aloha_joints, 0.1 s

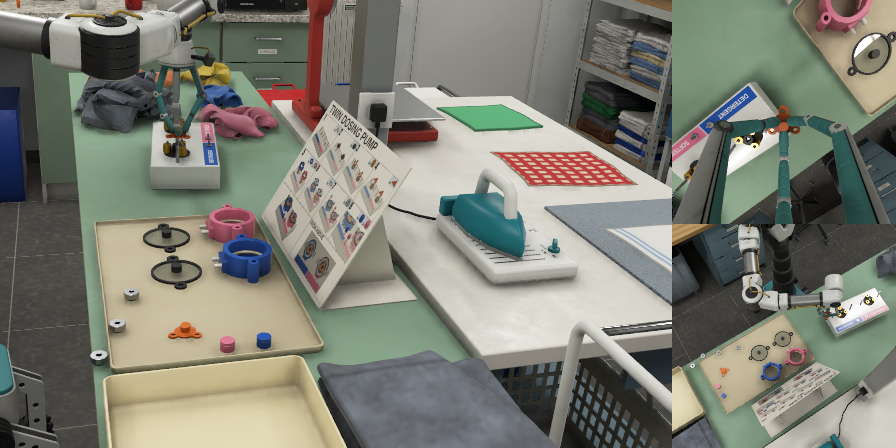R joints 85 40 -80 91 -95 97 41, 541 -135 159, 0 0 -100, -99 -16 0, 13, tips 0 -13 199, 11 5 200, -11 6 199. Torso joints 414. Base. Camera 61 -1924 752, 41 82 -40, 91 -42 7
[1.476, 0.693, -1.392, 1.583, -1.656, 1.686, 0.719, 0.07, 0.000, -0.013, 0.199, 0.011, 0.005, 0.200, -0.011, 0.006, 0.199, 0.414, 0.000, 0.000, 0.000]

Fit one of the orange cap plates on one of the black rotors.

[1.491, 0.522, -1.393, 1.468, -1.669, 1.694, 0.870, 0.00, 0.000, -0.010, 0.198, 0.004, 0.002, 0.197, -0.006, 0.004, 0.197, 0.414, 0.000, 0.000, 0.000]
